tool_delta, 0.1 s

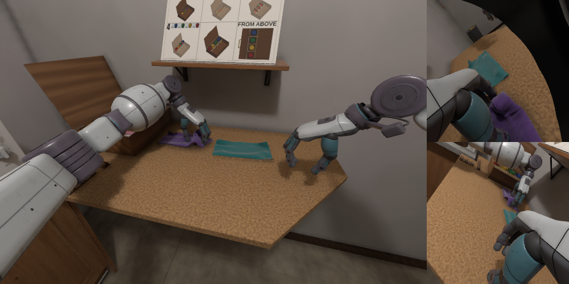R 269 320 394, 0 100 0, -80 0 60, 40, tips 21 28 153, 30 88 155, 6 88 154. L -86 406 685, -1 100 3, -96 -2 30, 55, tips 22 -22 154, 30 -104 155, 6 -92 156. Base. Head 10 32. Camera 1328, 0 52 85, 100 0 0

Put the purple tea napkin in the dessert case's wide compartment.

R500500501t500500500i500500500m500500500 L499499502500500500515t500509499i500503499m500485498 B500500500 E499500
